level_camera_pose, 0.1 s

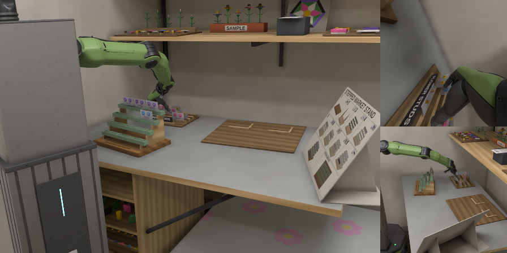R -171 481 1870, 26 83 49, -88 -1 48, 52, tips 15 -2 126, 15 88 126, 6 43 73, -10 40 65. Base. Camera 559, -1 30 95, 100 3 0
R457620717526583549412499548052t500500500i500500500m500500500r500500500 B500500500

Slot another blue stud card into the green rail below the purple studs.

R457622717527582550413499549045t500504500m500500501
